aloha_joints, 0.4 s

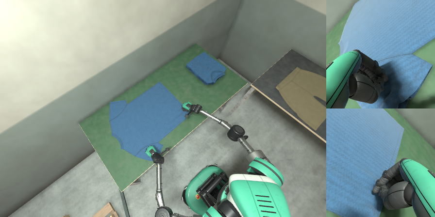R joints 79 24 -63 44 52 -52 20, 754 -241 31, 3 0 -100, 100 0 3, 0, tips 14 57 114, 22 48 123, 5 42 115, -13 62 121, -27 64 109. L joints 80 46 -80 85 49 -57 47, 654 220 27, 2 2 -100, -100 0 -2, 0, tips 14 -50 117, 23 -55 125, 3 -56 123, -12 -63 122, -28 -65 109. Torso joints 211. Base. Camera 400 253 1366, 34 -24 -91, -64 -76 -4
[1.397, 0.800, -1.396, 1.475, 0.853, -0.986, 0.828, 0.00, 0.014, -0.050, 0.117, 0.023, -0.055, 0.125, 0.003, -0.056, 0.123, -0.012, -0.063, 0.122, -0.028, -0.065, 0.109, 1.378, 0.427, -1.096, 0.775, 0.900, -0.907, 0.346, 0.00, 0.014, 0.057, 0.114, 0.022, 0.048, 0.123, 0.005, 0.042, 0.115, -0.013, 0.062, 0.121, -0.027, 0.064, 0.109, 0.211, 0.000, 0.000, 0.000]

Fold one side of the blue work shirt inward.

[1.401, 0.808, -1.392, 1.483, 0.859, -0.993, 0.823, 0.30, 0.013, -0.025, 0.123, 0.022, -0.068, 0.127, 0.004, -0.068, 0.126, -0.013, -0.067, 0.122, -0.027, -0.069, 0.109, 1.378, 0.437, -1.094, 0.796, 0.897, -0.919, 0.354, 0.21, 0.012, 0.029, 0.122, 0.026, 0.065, 0.127, 0.002, 0.061, 0.123, -0.013, 0.064, 0.122, -0.027, 0.066, 0.109, 0.211, 0.000, 0.000, 0.000]
